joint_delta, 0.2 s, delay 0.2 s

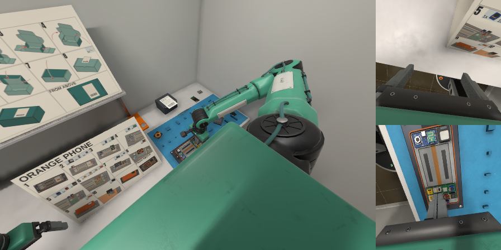R joints 66 75 -106 131 57 -66 -23, 340 -334 42, 0 0 -100, 100 -4 0, 0. L joints 21 71 -35 137 69 -94 56, 365 333 154, 0 0 -100, 2 -100 0, 110. Torso joints 708. Base. Head -42 53. Camera 108 -49 688, 44 -40 -80, -67 -75 0

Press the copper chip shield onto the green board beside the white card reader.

R484489494482485516498499 L501499500499500499500500
